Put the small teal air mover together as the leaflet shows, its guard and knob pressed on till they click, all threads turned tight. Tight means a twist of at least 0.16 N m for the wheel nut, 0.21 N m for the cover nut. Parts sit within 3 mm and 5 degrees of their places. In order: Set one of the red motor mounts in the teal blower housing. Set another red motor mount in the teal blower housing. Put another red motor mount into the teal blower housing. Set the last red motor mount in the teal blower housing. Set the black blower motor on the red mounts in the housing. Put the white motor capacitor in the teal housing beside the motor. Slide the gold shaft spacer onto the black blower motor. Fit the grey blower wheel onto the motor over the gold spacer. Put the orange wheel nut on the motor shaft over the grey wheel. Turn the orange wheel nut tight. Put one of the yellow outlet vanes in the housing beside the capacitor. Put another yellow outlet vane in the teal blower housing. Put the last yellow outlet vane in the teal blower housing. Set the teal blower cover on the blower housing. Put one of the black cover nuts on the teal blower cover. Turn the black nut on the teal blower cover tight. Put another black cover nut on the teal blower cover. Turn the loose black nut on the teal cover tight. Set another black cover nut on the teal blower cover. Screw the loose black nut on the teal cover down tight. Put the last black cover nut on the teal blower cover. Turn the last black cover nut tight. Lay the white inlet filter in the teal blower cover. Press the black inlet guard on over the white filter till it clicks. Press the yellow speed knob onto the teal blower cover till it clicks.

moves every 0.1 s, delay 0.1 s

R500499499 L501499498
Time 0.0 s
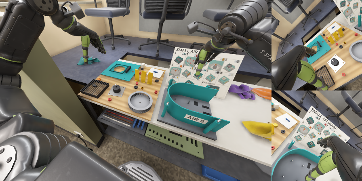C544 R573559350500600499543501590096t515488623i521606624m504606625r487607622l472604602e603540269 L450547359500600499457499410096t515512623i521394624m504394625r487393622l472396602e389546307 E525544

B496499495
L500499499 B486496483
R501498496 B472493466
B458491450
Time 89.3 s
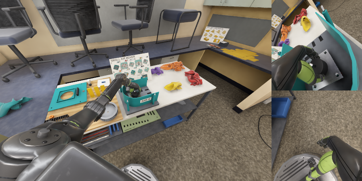C544 R569732229443569544582553521096t515488623i521606624m504606625r487607622l472604602e552623172 L496651394499600500407499464047t515486624i525425625m507423626r490457556l478458551e444604320 E525544

L500497499
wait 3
L500499499t502474494i498513497m499513496
Lt500492499i499504499m500504499
Lt500501500i500499500m500499500
Lt500503500i500497500m500497500
Lt500505500i500495500m500495500
Lt500510500i500486500m500487500r500500503l500501501
Lt500507500i499488500m500490500r500502506l501502505
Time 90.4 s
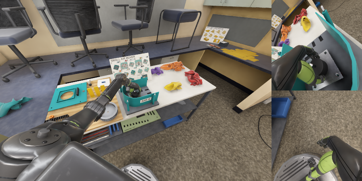C544 R569732229443569544582553521096t515488623i521606624m504606625r487607622l472604602e552623172 L496651395499600500407499464054t515490624i525422625m506420626r490457556l478458551e444604320 E525544

Lt500503500i499493500m500495500r500504506l500502504
L500497499t500499500r500502506l501502504
L500488499r500499503l501501505
L499477500t500499500r500499503l501500504
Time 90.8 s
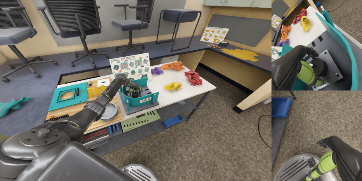C544 R569732229443569544582553521096t515488623i521606624m504606625r487607622l472604602e552623172 L496651394499600500407499464070t515496624i524411625m507411626r490460562l478461555e444604320 E525544

L498463500r500500502
L495455499t500493500i500507500m500507499r500501502
L485453499501500500500t500488500i500512500m500512499r500501501l500500501
L474457499502500501500t500488500i500512500m500512500
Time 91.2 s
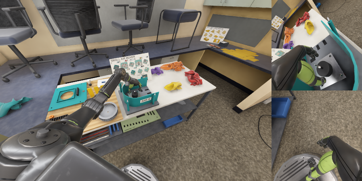C544 R569732229443569544582553521096t515488623i521606624m504606625r487607622l472604602e552623172 L495637395499600500407499464067t515494624i524413625m507413626r490459565l479461559e442601322 E525544

L462468499503500502500t500489500i500510500m500510500
L453479498503500503500t500497500i500505500m500505500
L449486497503500504500t500498500i500504500m500503500
L448489498503499504500t500501500i500501500
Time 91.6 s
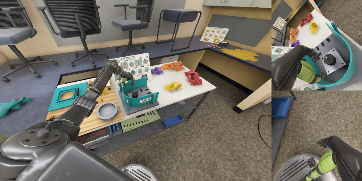C544 R569732229443569544582553521096t515488623i521606624m504606625r487607622l472604602e552623172 L480623394496600505407498464040t515481625i524426625m507426625r490460566l479461560e431598322 E525544

L448490498503499504500t500494499i500504499m500504499r500500499l500500499
L448490498504500503500t500499500i500501500m500501500r500501500l501500500
L448490498504500503500t500493499i500503499m500503499r500500499l500500499
L448490498503499504500t499500500i500498500m500498500r500500501l500500501
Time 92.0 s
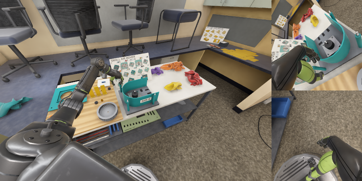C544 R570732229443569544582553521096t515488623i521606624m504606625r487607622l472604602e552623172 L457619394491599510407495463034t515479624i524429625m506429625r490460566l479461559e417596317 E525544

L449489499503499504500
L449490499504500504500i500498501m500498501
L449490498504500504500
L448490498503499504500t500501500l500500499
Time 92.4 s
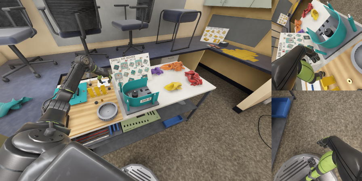C544 R570732229443569544582553521096t515488623i521606624m504606625r487607622l472604602e552623172 L435614394486598516408493462035t515478624i524428625m507428625r490460566l478461560e405591312 E525544

L448490498503499504500
L448489498504500504500
L449489498504500504500
L449490498504499504500
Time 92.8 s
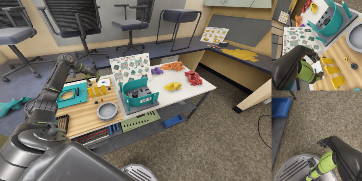C544 R570732229443569544582553521096t515488623i521606624m504606625r487607622l472604602e552623172 L412610393481596521408490461036t515479624i524428626m507427626r490460566l478461559e397586307 E525544

L449490498503499504500
L448490498503499504500
L448489499504500504500
L450490499504500504500
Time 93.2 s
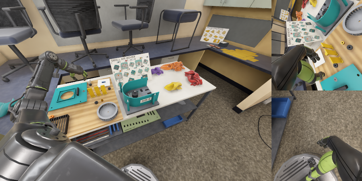C544 R570732229443569544582553521096t515488623i521606624m504606625r487607622l472604602e552623172 L390606393476593526409488460036t515479624i524428626m507427626r490460566l478461559e391580304 E525544

L453490499504499504500
L457490498503499504500
L466492498502500504500
L477494499502500503500
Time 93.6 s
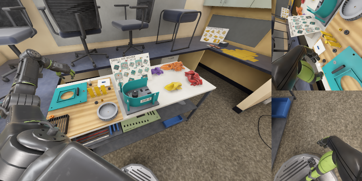C544 R570732229443569544582553521096t515488623i521606624m504606625r487607622l472604602e553623172 L369602392471591532410486459036t515479624i524428626m507427626r490460566l478461559e390572305 E525544

L489497500
hold
hold
L502499500
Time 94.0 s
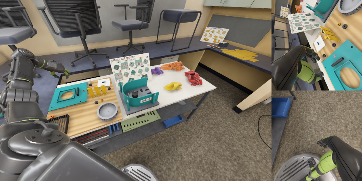C544 R570732229443569544582553521096t515488623i521606624m504606625r487607622l472604602e553623172 L362601392470589533410485458036t515479624i524428626m507427626r490460566l478461559e390568307 E525544

hold
B500501499
B499507494
L501499500 B498517485
